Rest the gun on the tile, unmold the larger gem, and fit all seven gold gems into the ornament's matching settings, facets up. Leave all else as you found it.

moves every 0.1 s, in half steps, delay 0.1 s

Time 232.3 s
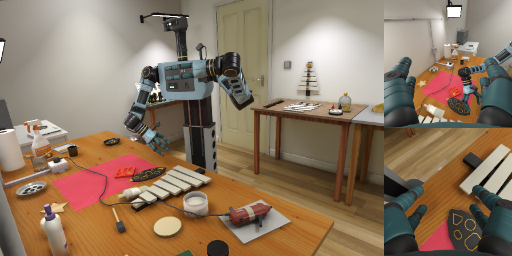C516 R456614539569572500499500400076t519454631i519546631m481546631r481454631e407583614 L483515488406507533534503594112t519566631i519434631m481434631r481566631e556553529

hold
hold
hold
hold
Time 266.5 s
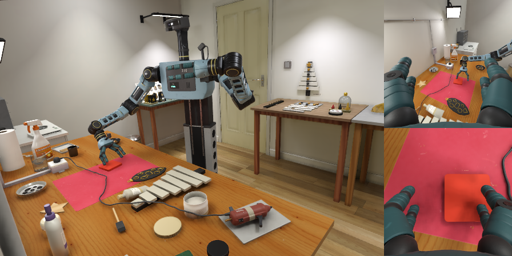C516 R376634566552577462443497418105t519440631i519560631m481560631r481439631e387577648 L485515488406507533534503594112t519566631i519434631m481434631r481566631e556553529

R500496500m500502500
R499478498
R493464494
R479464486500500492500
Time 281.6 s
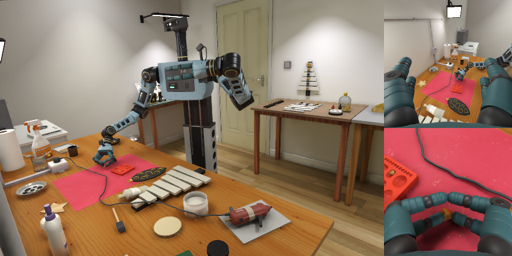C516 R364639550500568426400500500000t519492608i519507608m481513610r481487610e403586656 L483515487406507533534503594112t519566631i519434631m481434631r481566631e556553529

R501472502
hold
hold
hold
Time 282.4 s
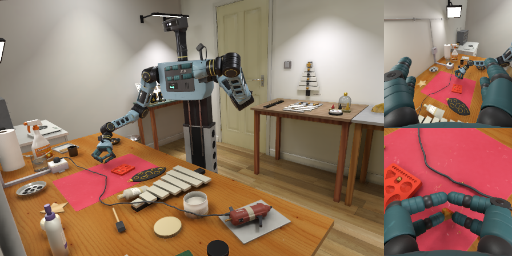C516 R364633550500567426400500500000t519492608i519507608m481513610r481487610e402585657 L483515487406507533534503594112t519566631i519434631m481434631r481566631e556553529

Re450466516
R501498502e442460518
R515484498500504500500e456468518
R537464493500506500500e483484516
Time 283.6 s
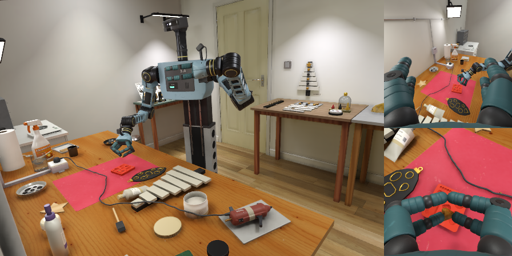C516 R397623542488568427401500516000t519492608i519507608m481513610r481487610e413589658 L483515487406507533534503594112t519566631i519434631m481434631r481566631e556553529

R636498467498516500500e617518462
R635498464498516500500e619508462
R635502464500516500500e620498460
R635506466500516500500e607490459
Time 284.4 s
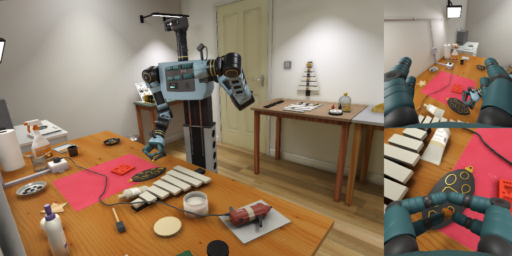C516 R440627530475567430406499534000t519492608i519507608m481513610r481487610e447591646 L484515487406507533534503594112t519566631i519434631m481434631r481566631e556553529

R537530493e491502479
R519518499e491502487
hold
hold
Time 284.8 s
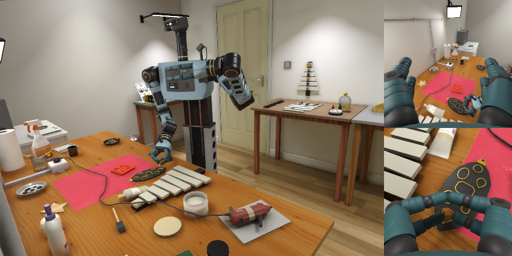C516 R446632528473567431407500536000t519492608i519507608m481513610r481487610e446592642 L483515487406507533534503594112t519566631i519434631m481434631r481566631e556553529

hold
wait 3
R495500503
hold
hold
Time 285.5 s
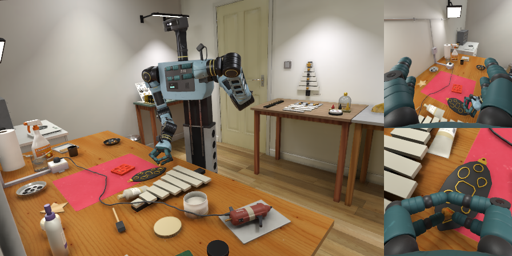C516 R446632528473567431407500536000t519492608i519507608m481513610r481487610e446592642 L483515487406507533534503594112t519566631i519434631m481434631r481566631e556553529

hold
R499510504
R497524503
R497530503
R497526503
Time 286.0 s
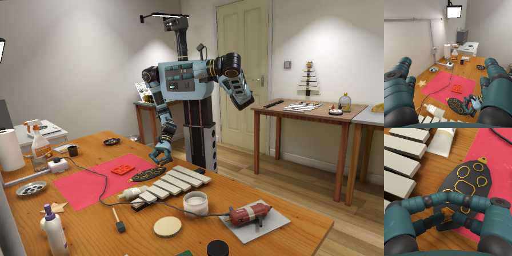C516 R446634529473567431407500536000t519492608i519507608m481513610r481487610e446592642 L483515487406507533534503594112t519566631i519434631m481434631r481566631e556553529

R499516504
hold
R500502502
hold
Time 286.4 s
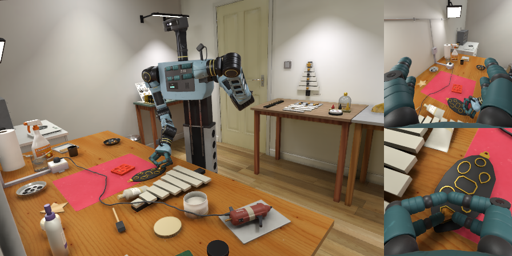C516 R446637529473567431407500536000t519492608i519507608m481513610r481487610e445592642 L483515487406507533534503594112t519566631i519434631m481434631r481566631e556553529

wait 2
Rt500498500i500502500m500498498r500502498
Rt500493501i500507501m500502499r500498499
Rt500491501i500510501m500504499r500496499
Ri500509501m500504500r500496500
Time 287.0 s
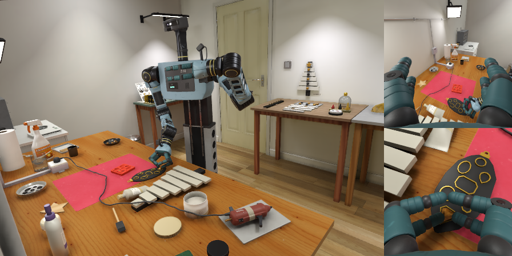C516 R446637529473567431407500536003t519490608i519509608m481514609r481487609e445592642 L483515487406507533534503594112t519566631i519434631m481434631r481566631e556553529

Rt500496500m500503500
hold
hold
hold
hold
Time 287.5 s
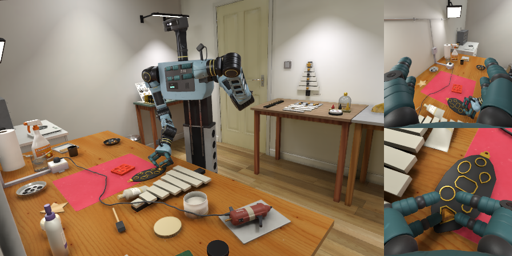C516 R446637529473567431407500536019t519482609i519518609m481518609r481483609e445592642 L483515487406507533534503594112t519566631i519434631m481434631r481566631e556553529

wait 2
R500496502
R500482502
R499468504
R499458504
R500460502
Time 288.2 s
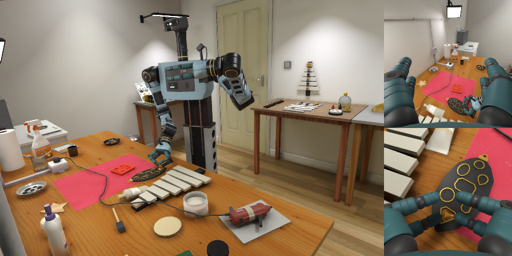C516 R445634529473567431407500536019t519482609i519518609m481518609r481483609e446592642 L483515487406507533534503594112t519566631i519434631m481434631r481566631e556553529

R500472502
R500484502
hold
hold
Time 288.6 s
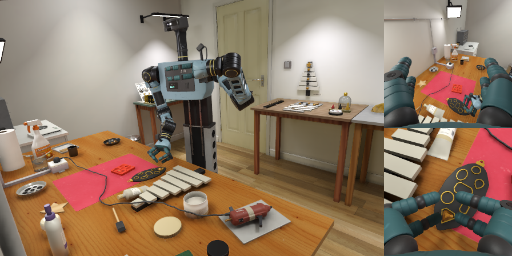C516 R446630529473567431407500536019t519482609i519518609m481518609r481483609e446592642 L483515487406507533534503594112t519566631i519434631m481434631r481566631e556553529

hold
R500498502
Re495508495 L499504504e498506500
Re497518495 L499514504e498516500
Re499528496 L499526504e498526500
Re503534497 L499532504e500534500
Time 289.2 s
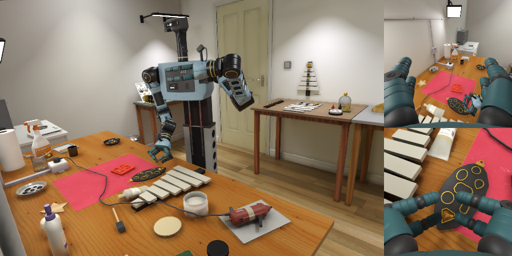C516 R446630529473567431407500536019t519482609i519518609m481518609r481483609e446593642 L483517487406507533534503594112t519566631i519434631m481434631r481566631e556554529

Re503534495 L499532504e500534500
Re503530495 L499528504e498530500
L499518504
hold
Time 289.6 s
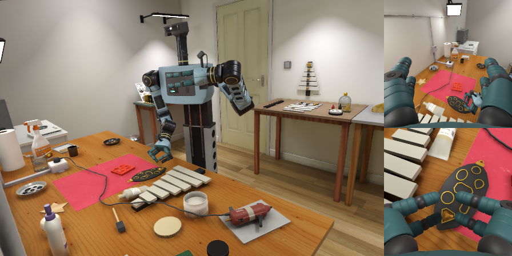C516 R446630529473567431407500536019t519482609i519518609m481518609r481483609e446598642 L483522487406507533534503594112t519566631i519434631m481434631r481566631e556560529

hold
hold
R486486523500508500500r500499500
R472470544502514499500
R455460571502522499500
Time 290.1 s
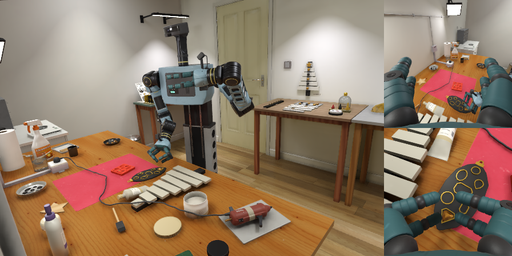C516 R445629529472567431407500537019t519482609i519518609m481518609r481483609e447599643 L483523487406507533534503594112t519566631i519434631m481434631r481566631e556561529

R444460591502528499500
R434472605502532499500e503490577
R430484612502532499500
R428494614502532500500
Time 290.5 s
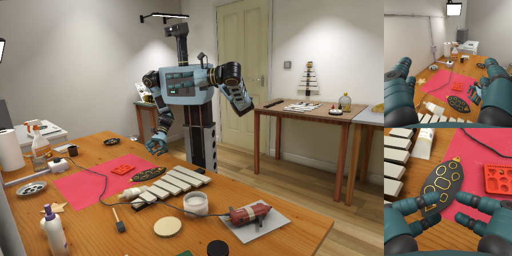C516 R437623542464568436413501549019t519482609i519518609m481518609r481482609e448598653 L483523487406507533534503594112t519566631i519434631m481434631r481566631e556561529

R427498616502532500500
R427500616502532500500e496468588
R429500616502532499500e493462585 L499498504
R429500616502532499500e493458583
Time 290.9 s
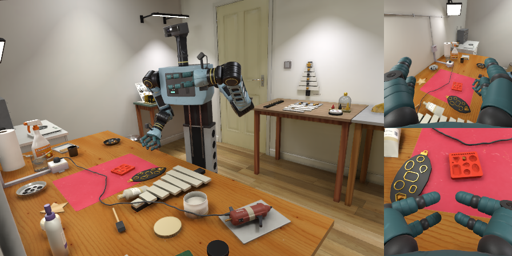C516 R425622561454569444423501564019t519482609i519518609m481518609r481482609e447594668 L483523487406507533534503594112t519566631i519434631m481434631r481566631e556561529

R429500618502534499500e496452580
R427500618504534501500e497448578
R427500616504534501500e498442574
R437502600502528500500e499448560
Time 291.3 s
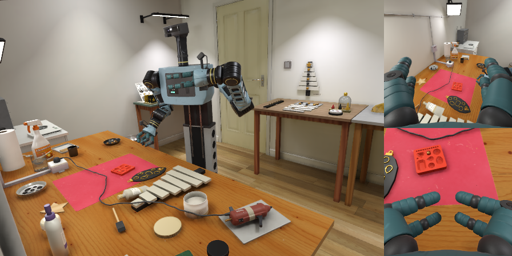C516 R415622578447570452434501575019t519482609i519518609m481518609r481482609e446586682 L483523487406507533534503594112t519566631i519434631m481434631r481566631e556561529

R460502566502518500500e501466537
Re502484515
hold
hold
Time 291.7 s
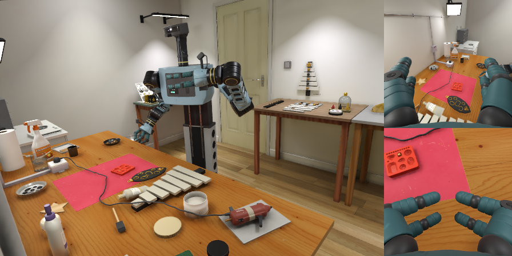C516 R405623593441571461445500584019t519482609i519518609m481518609r481482609e445579690 L483523487406507533534503594112t519566631i519434631m481434631r481566631e556561529

hold
hold
hold
hold
R471500491t500490502i500510502m500510502r500491502
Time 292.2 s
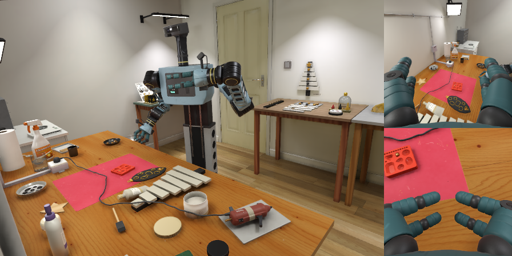C516 R405623593441571462446500584019t519482609i519518609m481518609r481482609e446579690 L483523487406507533534503594112t519566631i519434631m481434631r481566631e556561529

R439498478t500479514i500523516m500523516r500477516
R408498466t500481515i500519515m500519515r500482515e449550458
R387496459i500514511m500513511r500487511e430554449
R376496454500498498500t500494504i500507504m500507504r500493504e418554442
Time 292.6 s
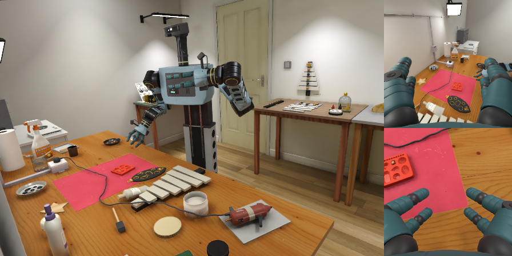C516 R395623589441571462446500584057t519463623i519536623m481536623r481464623e442583686 L483523487406507533534503594112t519566631i519434631m481434631r481566631e556561529

R370494452t500497502r500496502e415546437
R367494454m500502501e413538438
R366494458500498500500e410526440
R364494465500498500500e411516446
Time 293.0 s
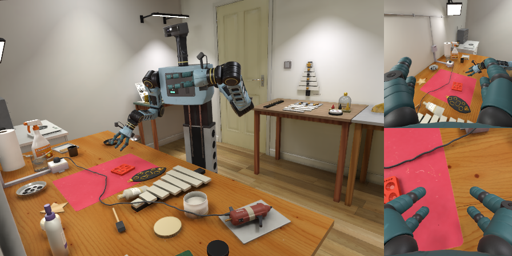C516 R374623581442572462445500583066t519459625i519541625m481541625r481459625e428592676 L483523487406507533534503594112t519566631i519434631m481434631r481566631e556561529

R362494473e413506453
R360496483500498500500e415496460
R361496495e419488469
R362496514500498500500e426480483
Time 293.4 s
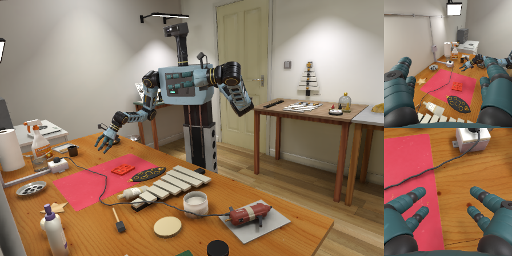C516 R351622576443572461444500583066t519459625i519541625m481541625r481459625e414593668 L483523487406507533534503594112t519566631i519434631m481434631r481566631e556561529

R369494535500498500500e434474500
R383494563e450466524
R403496591500498498500
R429496616
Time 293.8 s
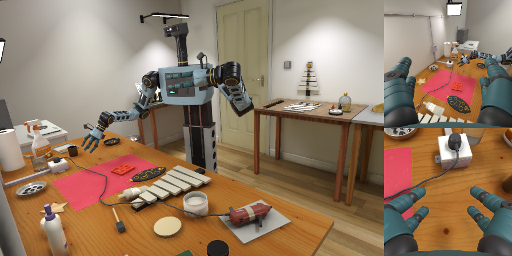C516 R329622581444573461443500582066t519459626i519541625m481541625r481459625e402589667 L483523487406507533534503594112t519566631i519434631m481434631r481566631e556561529

R457496629500498500500
R481496638500498500500
R501496641
R516496640502498500500e561456584
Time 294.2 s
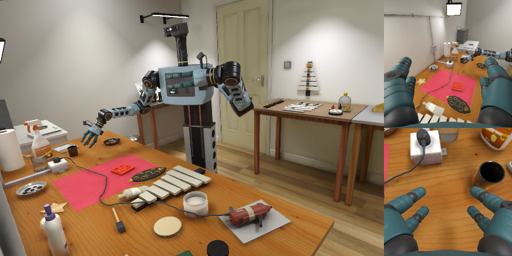C516 R322621602445573459441501581066t519459626i519541625m481541625r481459625e404583679 L483523488406507533534503594112t519566631i519434631m481434631r481566631e556561529

R525496638e568450581
R533496636e582458566
R540494636502500499500e599480542
R546496636e613502519
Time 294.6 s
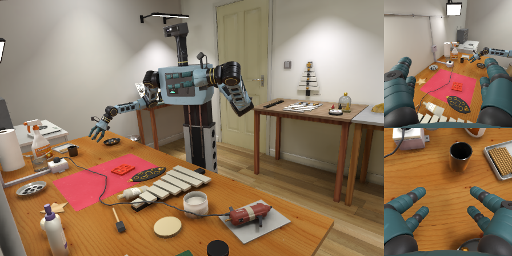C516 R326620625445573459441500580066t519459626i519541625m481541625r481459625e415575693 L483523487406507533534503594112t519566631i519434631m481434631r481566631e556561529

R549496632502498499500e614516498
R548500626e606526480
R546500613e589522475
R538502592e567520474
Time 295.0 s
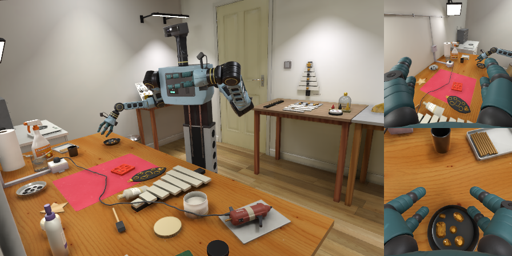C516 R332619645446574460440500580066t519459626i519541625m481541625r481459625e433576695 L483523487406507533534503594112t519566631i519434631m481434631r481566631e556561529

R530502570e545518476
R518504542e525514482
hold
hold
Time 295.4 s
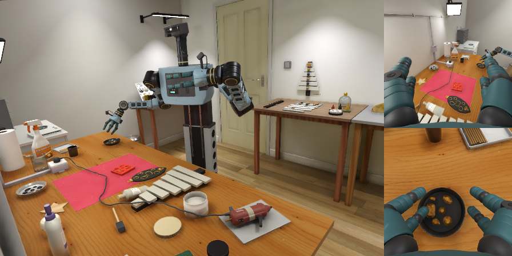C516 R338620658446574459440500580066t519459626i519541625m481541625r481459625e443579691 L483523487406507533534503594112t519566631i519434631m481434631r481566631e556561529

hold
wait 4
R504500501
R504500499
hold
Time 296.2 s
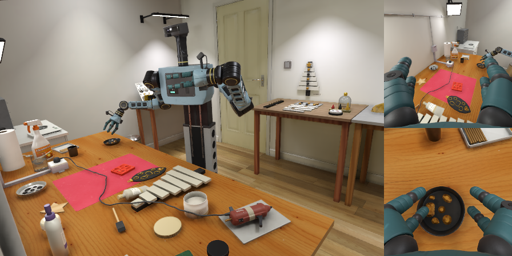C516 R338620658446574460440500580066t519459626i519541625m481541625r481459625e443580690 L483523487406507533534503594112t519566631i519434631m481434631r481566631e556561529

hold
hold
hold
R502508499500490498500t500511489i500486486m500486486r500514486
R503516497500482498500t500514486
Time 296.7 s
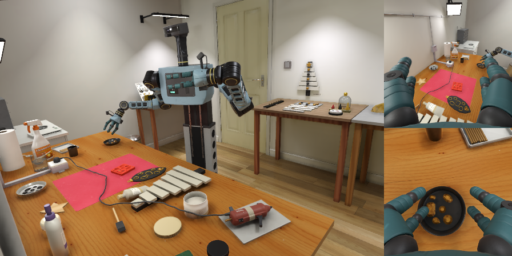C516 R338620658446574460440500580065t519459625i519541625m481540625r481459625e443580690 L483523487406507533534503594112t519566631i519434631m481434631r481566631e556561529

R504526493500472498500t500512487i500488487m500489487r500512487
R505530489500466498500t500508492i500492492m500492492r500508492
R507536487502462499500t500508496i500492496m500492496r500508496
R507536487502460499500t500510499i500491498m500491498r500509498
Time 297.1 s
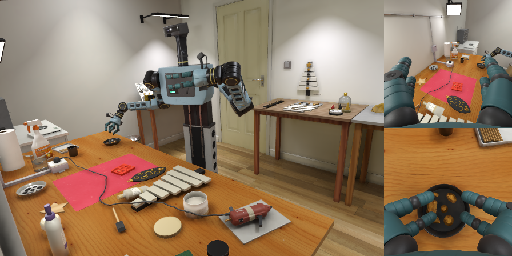C516 R339624656454575452428500569033t519475610i519525610m481525610r481475610e440579691 L483523487406507533534503594112t519566631i519434631m481434631r481566631e556561529

R507534489502462499500t500502499i500498498m500498498r500502498
R507530489502468499500t500502499i500497498m500497498r500503498
R504522493502474499500i500499499m500499499r500501499
R503516495500480498500t500503499i500497499m500497499r500503499
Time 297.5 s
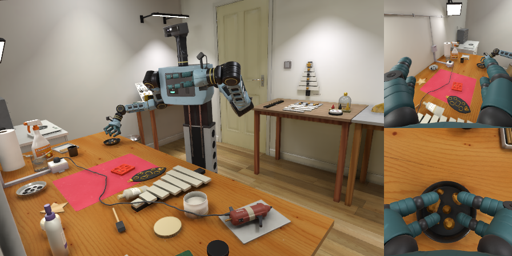C516 R340630654466576445415500553023t519481609i519520608m481520608r481480608e435579692 L483523487406507533534503594112t519566631i519434631m481434631r481566631e556561529

R503510497500488498500
Rr500502500
Rt500502501i500498501m500498501r500502501
Rt500500501i500499500m500499500r500501500
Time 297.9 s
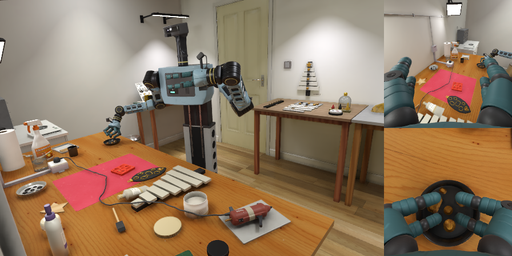C516 R341632653470577443412501547017t519484608i519517608m481517608r481483608e432579692 L483523487406507533534503594112t519566631i519434631m481434631r481566631e556561529

Rt500501501i500499501m500498501r500501501
Rt500501500i500498500m500498500r500502500
R499510498i500499500m500499500r500501500
R496530493i500500501m500500501r500500501
R494546490500502502500
R496550493
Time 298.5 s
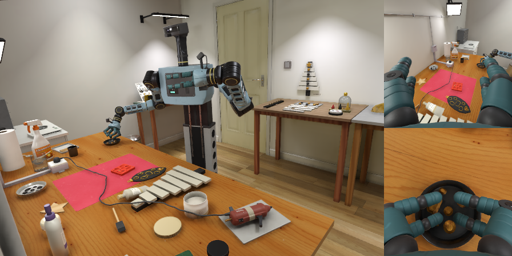C516 R340633652470577443412501547014t519485609i519515608m481515608r481485608e432579692 L483523487406507533534503594112t519566631i519434631m481434631r481566631e556561529

R497538495
R500522498
hold
hold
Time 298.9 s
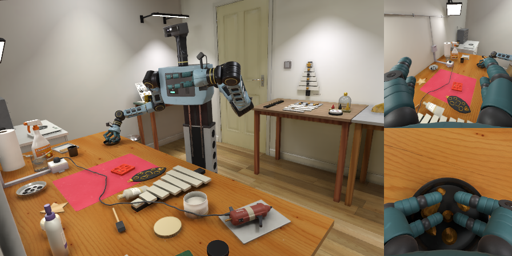C516 R339640651469576443412500547015t519485609i519516609m481516609r481484609e431582690 L483523487406507533534503594112t519566631i519434631m481434631r481566631e556561529

hold
hold
Rt500505501i500495500m500496501r500504501
hold
Rt500505500i500495500m500496501r500504501
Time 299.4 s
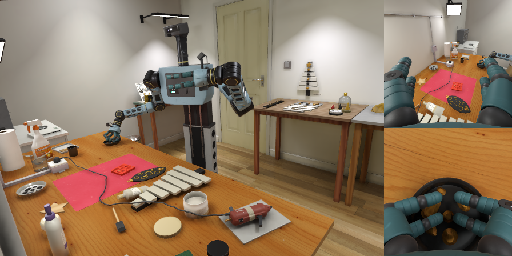C516 R340640651469577444412500548013t519486609i519515609m481515608r481485608e431582690 L483523487406507533534503594112t519566631i519434631m481434631r481566631e556561529

Rt500505500i500495500m500496501r500504501
Rt500505500i500495500m500501501r500499501
R500506502t500505500i500495500
Rt500500499i500499500m500499500r500501500
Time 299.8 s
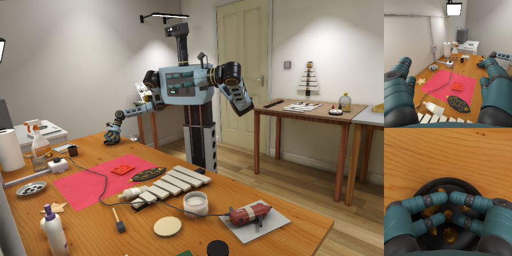C516 R340640651469577444412500548000t519493609i519509609m481512609r481488609e431582690 L483523487406507533534503594112t519566631i519434631m481434631r481566631e556561529

Rt500501498i500498498m500497499r500503499
hold
Rt500501499i500499498
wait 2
R500496502
R500482502
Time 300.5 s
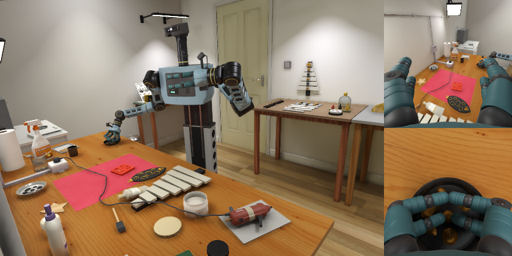C516 R340640651469577444412500548000t519494608i519508608m481512608r481488608e431582690 L483523487406507533534503594112t519566631i519434631m481434631r481566631e556561529

R500470502
R501460502
R504466501
hold
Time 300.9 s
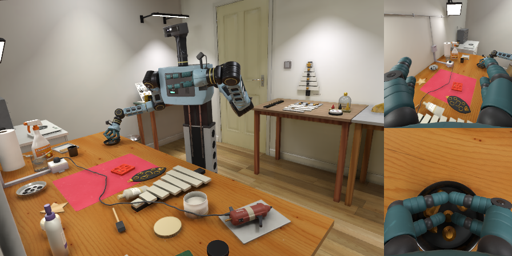C516 R340636651469577443412500548000t519494608i519508608m481512609r481488609e431581691 L483523487406507533534503594112t519566631i519434631m481434631r481566631e556561529

R500490500
hold
hold
hold
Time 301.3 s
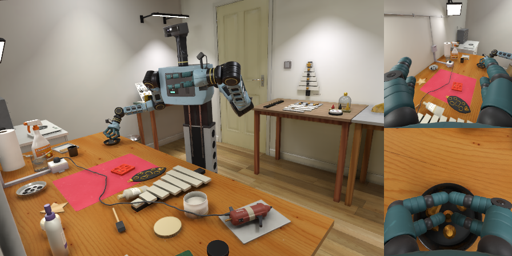C516 R340634651469576443412500548000t519494608i519508608m481512609r481488609e431580691 L483523487406507533534503594112t519566631i519434631m481434631r481566631e556561529

R505480481
R511460457
R517444426
R521442402
R525456385
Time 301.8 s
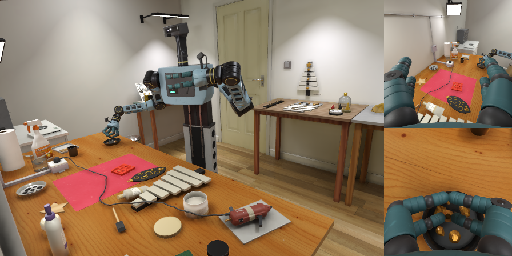C516 R341629645469577444412500548000t519494608i519508608m481512609r481488609e432579692 L483523487406507533534503594112t519566631i519434631m481434631r481566631e556561529

R528474373i500498499
R532488368t500501500
R536494367
R540496368
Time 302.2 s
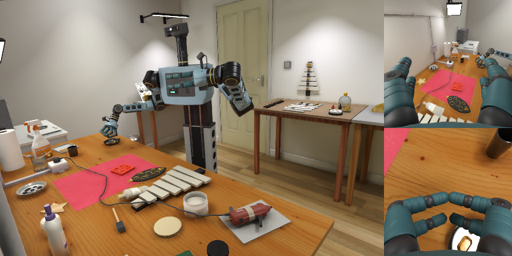C516 R345623625469577444412500548000t519494608i519507608m481510608r481491608e431582689 L483523487406507533534503594112t519566631i519434631m481434631r481566631e556561529

R544498369m500499500
R546498369500498500500
R549498372t500501499
R553498373r500501500
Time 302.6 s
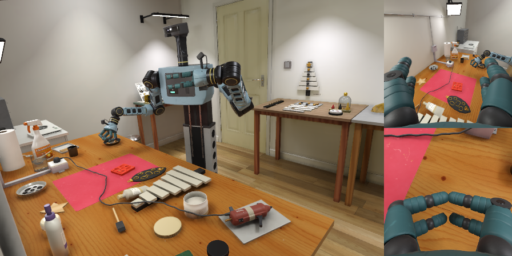C516 R352623603469577444412500548000t519494609i519507608m481509607r481491607e428588682 L483523487406507533534503594112t519566631i519434631m481434631r481566631e556561529

R556498376
R558496377
R562496378
R566498379
